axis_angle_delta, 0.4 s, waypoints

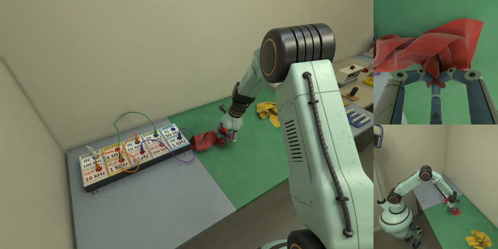R 343 -403 43, 12 7 -99, -86 -49 -14, 5, tips 0 -11 131, 11 6 130, -7 4 130. Base. Camera 136 206 671, 43 -62 -66, -81 -58 1

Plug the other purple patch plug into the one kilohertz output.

position: -4.5 -1.7 -0.2; gripper: 0.0; thumb: 0.0 1.3 -0.9; index: -1.6 -0.9 -1.2; middle: 1.6 -1.0 -1.2
base: -0.1 0.0 0.0
